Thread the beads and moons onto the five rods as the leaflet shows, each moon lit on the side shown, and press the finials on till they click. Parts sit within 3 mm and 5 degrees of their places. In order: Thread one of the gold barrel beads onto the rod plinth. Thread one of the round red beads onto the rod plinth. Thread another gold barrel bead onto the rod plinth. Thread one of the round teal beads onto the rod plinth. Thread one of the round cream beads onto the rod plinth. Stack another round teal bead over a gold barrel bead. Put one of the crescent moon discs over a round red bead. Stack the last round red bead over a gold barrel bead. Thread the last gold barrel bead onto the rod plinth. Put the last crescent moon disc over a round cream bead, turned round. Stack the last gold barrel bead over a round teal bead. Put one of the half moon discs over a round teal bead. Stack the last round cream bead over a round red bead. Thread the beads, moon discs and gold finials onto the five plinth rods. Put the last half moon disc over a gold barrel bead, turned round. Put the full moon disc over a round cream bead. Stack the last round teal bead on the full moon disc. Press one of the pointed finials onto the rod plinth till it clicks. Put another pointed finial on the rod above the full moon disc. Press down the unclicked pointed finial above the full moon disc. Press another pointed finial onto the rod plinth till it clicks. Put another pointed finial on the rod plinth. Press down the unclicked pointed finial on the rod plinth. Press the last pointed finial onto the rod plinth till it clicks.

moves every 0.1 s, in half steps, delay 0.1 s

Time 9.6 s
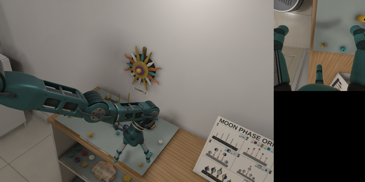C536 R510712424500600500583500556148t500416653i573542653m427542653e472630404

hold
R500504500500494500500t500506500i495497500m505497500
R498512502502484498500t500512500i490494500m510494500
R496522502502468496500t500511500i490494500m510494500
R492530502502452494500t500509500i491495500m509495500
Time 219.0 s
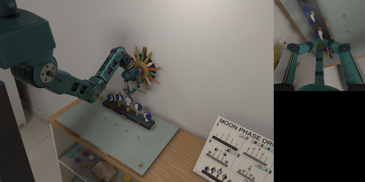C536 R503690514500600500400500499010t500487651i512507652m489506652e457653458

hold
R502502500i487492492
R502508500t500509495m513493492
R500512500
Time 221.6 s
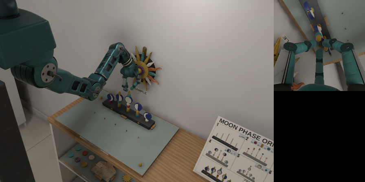C536 R500684517500600500400500497020t500481651i516509651m484509652e456651461

R419484564500490500500t500499501
R414488566500490500500
R412488565500490500500m499501500
R415486564500490500500
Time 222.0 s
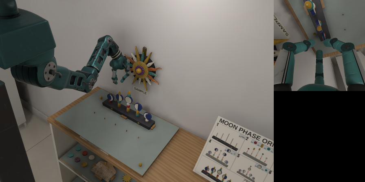C536 R481681531500600500401500490024t500479652i518510652m483510652e445644470

R415488564500490502500
R417490562500492502500
R433494551502492500500
R454498536502494500500
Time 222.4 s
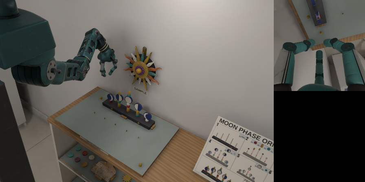C536 R463679544500600499401500483025t500479653i518510652m482511652e437634478

R477500517
R494498506
hold
hold
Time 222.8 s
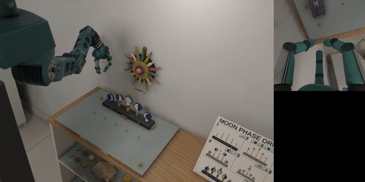C536 R459678548500600500402500481025t500479653i518510652m481511652e435632480

R500504500
R500512500e500512500
R500524500e500526500
R500534500e500538500
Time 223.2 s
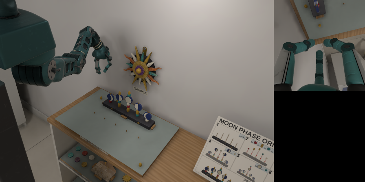C536 R459680548500600500402500481025t500479653i518510652m482511652e435634480

R500544500e500544500
R500554500e500548498
R500556500e500548498
R500550500e500546498
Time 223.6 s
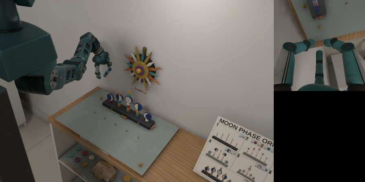C536 R459691548500600500402500481025t500479653i518510652m481511652e435644479

R500542500e500544500
R500544500e500544500
R500544500e500544500
R500544500e500544500
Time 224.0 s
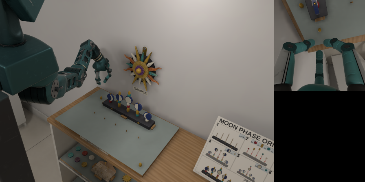C536 R459699548500600500402500481025t500479653i518510652m482511652e435651479

R500542500e500544500
R500544500e500544500
R500542500e500544500
R500544500e500544500
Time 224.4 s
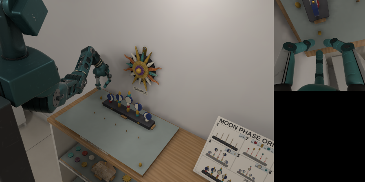C536 R459709548500600500402500481025t500479653i518510652m482511652e435661479

R500542500e500544500
R500540500e500544500
R500532500e500542500
R500522500e500530500
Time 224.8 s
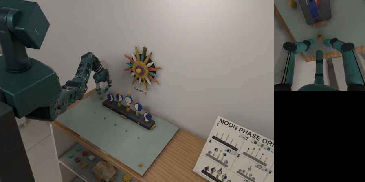C536 R458719548500600500402500481025t500479653i518510652m482511652e435672479

hold
hold
hold
hold
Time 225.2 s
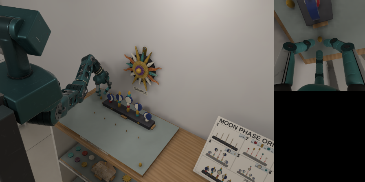C536 R458721548500600500402500481025t500479653i518510652m481511652e435674480

hold
R500514500
R498526500
R498534500
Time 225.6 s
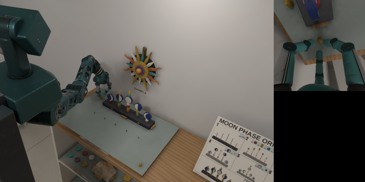C536 R458723548500600500402500481025t500479653i518510652m482511652e435674479

R498536500t500503500i498499500m502499500
R500528500t500505500i496498500m507496500
R500516500t500505500m509495500
R500506500t500505500i496497500m504498500
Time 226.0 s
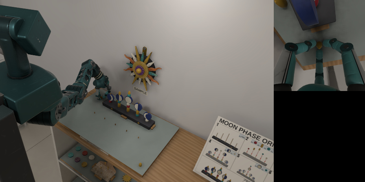C536 R458729548500600500402500481016t500483653i515509652m486508652e435675479

Rt500505500i496497500m504498500
Ri496497500
Rt500505497i493496496m507496496
R500498500t500510494i487492491m514492491
R502486500t500511494i486492491m514492491
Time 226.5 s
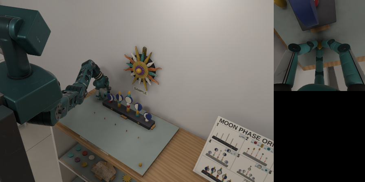C536 R458729548500600500402500481011t500486653i513507653m489506653e435675479

R506468496t500510495i488493492m512493493
R519446485t500509495i488493493
R531434474
R542430466498498500500t500510495i487492493
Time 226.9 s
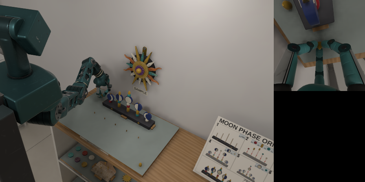C536 R461721546500600501402500481010t500487652i512507652m490506652e437677478

R546432462t500512494i485491491m514492491
R546436460t500513493i483490490m516491490
R544444458t500514493i483490489m517490489
R536462462
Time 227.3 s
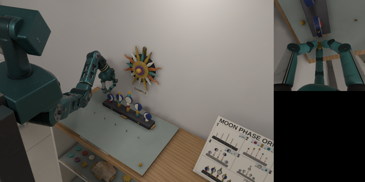C536 R469708539500600500402500480009t500487652i512507652m490506651e441678476

R526478471i483490489
R513492485t500511494i485491491m514492491
Rt500509495i488493493m511494493
hold
